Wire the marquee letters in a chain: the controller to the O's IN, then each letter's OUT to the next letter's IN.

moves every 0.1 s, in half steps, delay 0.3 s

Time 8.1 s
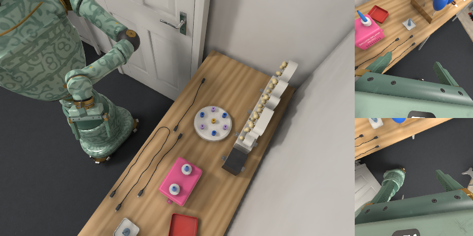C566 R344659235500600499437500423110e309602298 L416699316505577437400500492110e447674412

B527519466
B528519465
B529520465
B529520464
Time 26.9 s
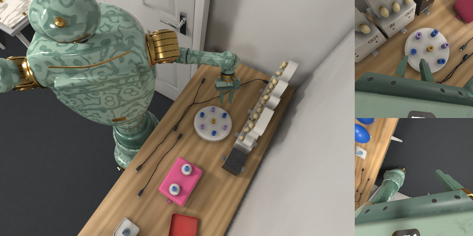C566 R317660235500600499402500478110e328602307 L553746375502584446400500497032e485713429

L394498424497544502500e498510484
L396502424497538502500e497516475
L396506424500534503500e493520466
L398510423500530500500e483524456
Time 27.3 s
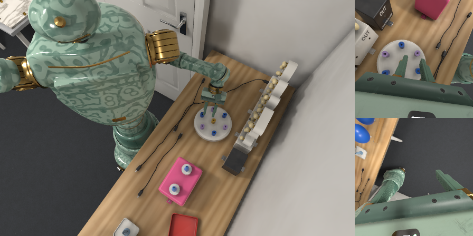C566 R317660235500600499402500478110e328602307 L530744358483583447405500532032e481713428

L398514423500524500500e472526447
L398516423502520499500e472524447
L399516425502518499500e487518455
L401516423502518499500e506516461
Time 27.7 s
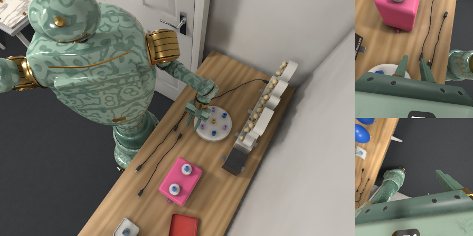C566 R317659235500600499402500478110e328602307 L508745342470583453416500555032e478718420

L402518425502518499500e511518453
L400518426502518499500e518520446
L400518426502518499500e509518437
L404518428503518498500e513516429
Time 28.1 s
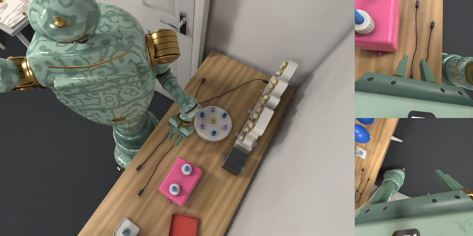C566 R316659235500600499402500478110e328602307 L487749325464584459425500566032e475722410

L405518430502516499500e508512425
L416516437500514497500e515510428
L427514446502514499500e507506434
L442512458502512499500e502502444
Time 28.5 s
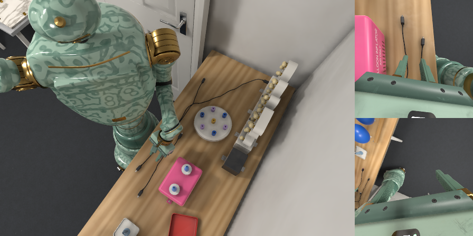C566 R317659235500600499402500478110e328602307 L465752308461585466434500575032e477726396

L456510465500508500500e511500453
L472508478500504500500e517500468
L489506491
hold
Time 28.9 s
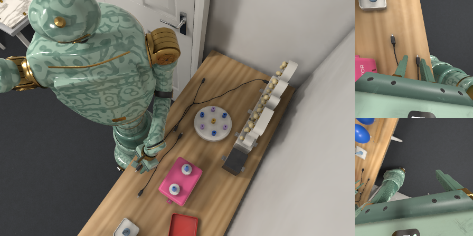C566 R317660235500600499402500478110e328602307 L449755296459587471442500582032e478727382

hold
B500499501
B498495510
B496486527
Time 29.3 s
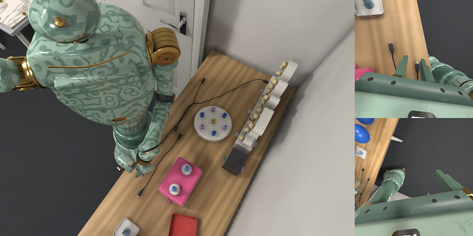C566 R317659235500600499402500478110e328602307 L446756293459587472444500583032e480727377

B493477544
B492471556
B491468561
B492470558
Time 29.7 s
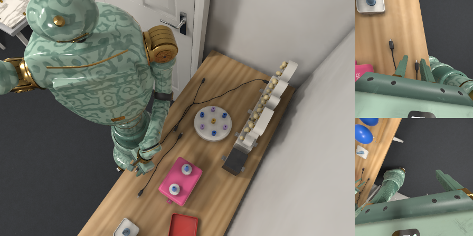C566 R321659230500600499404500473110e328602304 L447756295460586470439500579032e478727380

B493475548
B495483532
B497493513
hold
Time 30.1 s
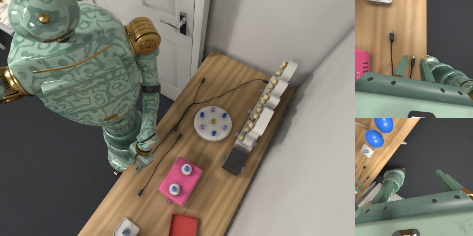C566 R334660215500600500410500456110e329602289 L447756300466587463426500568032e463727390

hold
hold
hold
hold
